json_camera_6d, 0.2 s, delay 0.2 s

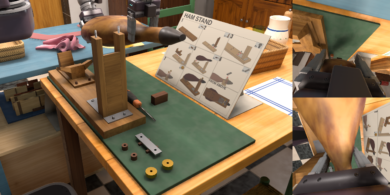R -14 -208 969, -7 82 57, 83 -26 49, 73. L -208 -265 1272, 34 94 0, 82 -29 49, 94. Base. Camera 1310, -1 -87 -50
{"right": {"position": [-0.014, -0.208, 0.969], "rotation": [-0.549, -0.508, 0.664, 0.833, -0.262, 0.488], "gripper": 0.073}, "left": {"position": [-0.208, -0.265, 1.272], "rotation": [-0.457, 0.168, 0.873, 0.823, -0.294, 0.487], "gripper": 0.094}, "base": [0.000, 0.000, 0.000]}

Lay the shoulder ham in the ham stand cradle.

{"right": {"position": [-0.051, -0.253, 0.923], "rotation": [-0.560, -0.457, 0.690, 0.827, -0.274, 0.490], "gripper": 0.063}, "left": {"position": [-0.236, -0.275, 1.227], "rotation": [-0.421, 0.256, 0.870, 0.826, -0.288, 0.485], "gripper": 0.094}, "base": [0.000, 0.000, 0.000]}
